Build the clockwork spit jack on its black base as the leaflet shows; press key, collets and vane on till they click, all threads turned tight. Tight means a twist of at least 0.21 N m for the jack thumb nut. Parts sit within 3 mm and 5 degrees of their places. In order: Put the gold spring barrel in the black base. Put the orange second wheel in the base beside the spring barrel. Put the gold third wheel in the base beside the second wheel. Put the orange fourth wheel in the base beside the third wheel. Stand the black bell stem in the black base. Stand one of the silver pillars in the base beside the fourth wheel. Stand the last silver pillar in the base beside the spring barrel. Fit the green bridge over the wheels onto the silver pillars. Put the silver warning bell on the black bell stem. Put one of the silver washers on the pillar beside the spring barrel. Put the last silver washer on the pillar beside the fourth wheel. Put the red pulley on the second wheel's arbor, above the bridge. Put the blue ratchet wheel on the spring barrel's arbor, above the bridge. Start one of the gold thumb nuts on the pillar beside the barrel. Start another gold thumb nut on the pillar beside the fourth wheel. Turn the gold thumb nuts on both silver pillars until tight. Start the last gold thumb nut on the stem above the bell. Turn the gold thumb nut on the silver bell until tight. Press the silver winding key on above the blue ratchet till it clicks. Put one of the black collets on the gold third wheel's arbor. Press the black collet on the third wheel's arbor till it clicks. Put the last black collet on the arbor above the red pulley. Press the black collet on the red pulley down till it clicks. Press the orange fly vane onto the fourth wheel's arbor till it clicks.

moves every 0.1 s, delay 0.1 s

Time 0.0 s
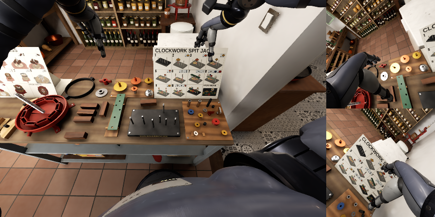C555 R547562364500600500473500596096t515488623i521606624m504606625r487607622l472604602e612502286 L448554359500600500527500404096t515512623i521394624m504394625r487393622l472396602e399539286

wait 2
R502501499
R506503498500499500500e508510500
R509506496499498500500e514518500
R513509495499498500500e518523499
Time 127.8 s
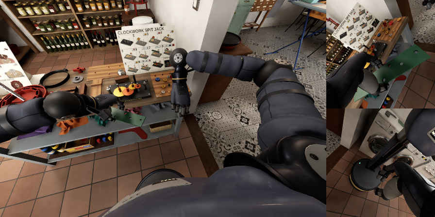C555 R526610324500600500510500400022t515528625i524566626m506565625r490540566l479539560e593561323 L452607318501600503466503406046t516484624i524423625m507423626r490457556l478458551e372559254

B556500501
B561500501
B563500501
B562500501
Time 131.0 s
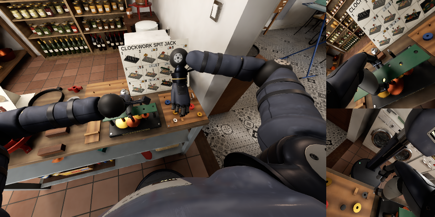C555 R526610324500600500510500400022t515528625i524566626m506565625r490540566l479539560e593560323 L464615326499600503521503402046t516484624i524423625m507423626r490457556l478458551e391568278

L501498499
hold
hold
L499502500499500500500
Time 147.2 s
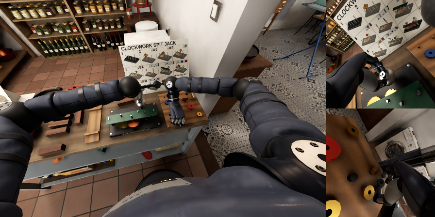C555 R521645327476596485554500416015t517526607i517569607m506544575r490540566l479539560e584578323 L472619348499600501521501402022t515471624i523435625m506434625r490459566l479461559e404568289

Ri500496501
Ri500496501
Rt500502500i500496501
Rt500503500i500496501
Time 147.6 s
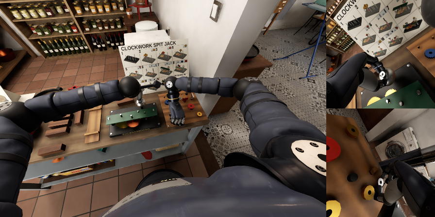C555 R521645327476596486554500416010t517529607i518564607m506544575r490540566l479539560e584578323 L472619348499600501521501402022t515471624i523435625m506434625r490459566l479461559e404568289

Rt500503500i500496501
Rt500501498i500498499m500500499r500500499l500500499
Rt501502498i501497498m500500497r500500497l500501498
Rt501503498i501495498l501500497
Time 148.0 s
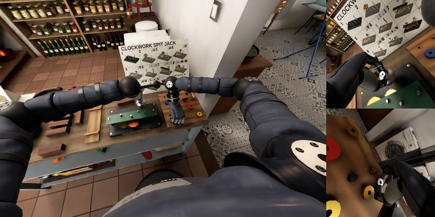C555 R521645327476596486554501416009t517530606i518564607m506544574r490540566l479539559e584578324 L472619348499600501521501402022t515471624i523435625m506434625r490459566l479461559e404568289

Rm500500497r500500497l501500497
Rt500504499m500500497r500500497l500500498
Ri501494499m500500497l500501498
R500500501t501505498i501494498m500500497r500501498l500501498 L499498500
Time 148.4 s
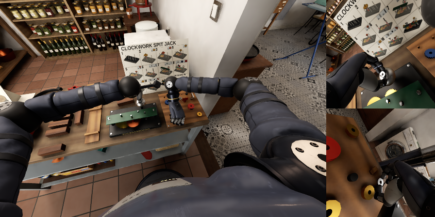C555 R521645327476596486554501416008t517530606i518564607m506544570r490540562l479539556e584578323 L472619348499600501521501402022t515471624i523435625m506434625r490459566l479461559e404568289

R500489500 L496488499
R500476500t501507497i501492497m500500497r500501498l500501498 L490478498t500505500i500496500m500496500e489485496
R500461500t500506498i501493498m500500497r500501497l500501498 L476476494500497499500t500508500i500492500m500493500e480484489
R498452500t500504499i501496499m500500497l500501498 L461480491500494499500e472488481
